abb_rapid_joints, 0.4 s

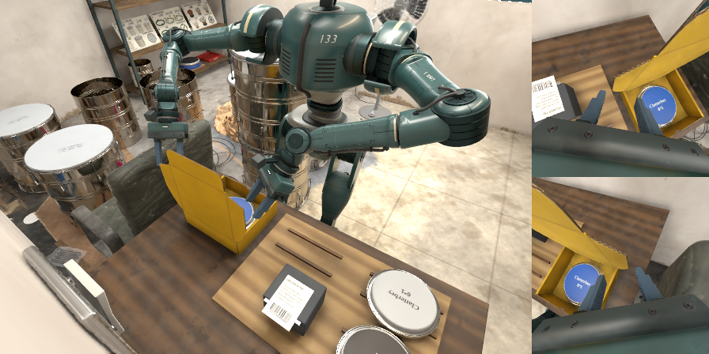R joints 73 70 -88 114 70 -44 13, 495 -251 219, 49 33 -81, 58 -82 1, 52. L joints 94 40 -112 115 -129 47 -122, 491 78 221, 49 -33 -81, -57 -83 -1, 51. Torso joints 445. Base. Camera 866 411 763, -59 -46 -66, -59 81 -3
T_ROB_R: MoveAbsJ [72.7,69.9,-87.7,113.5,70.3,-44.1,13.2], vmax, fine, tool0;
T_ROB_R: g_MoveTo 51.6;
T_ROB_L: MoveAbsJ [93.9,40.2,-112.4,115.2,-128.5,46.9,-121.6], vmax, fine, tool0;
T_ROB_L: g_MoveTo 51.0;
Set_torso [445.3];
Set_base [0.0,0.0,0.0];

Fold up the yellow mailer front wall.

T_ROB_R: MoveAbsJ [73.6,63.4,-86.6,108.2,70.2,-46.0,14.1], vmax, fine, tool0;
T_ROB_R: g_MoveTo 46.6;
T_ROB_L: MoveAbsJ [94.2,35.7,-111.4,108.5,-124.2,45.7,-124.7], vmax, fine, tool0;
T_ROB_L: g_MoveTo 46.8;
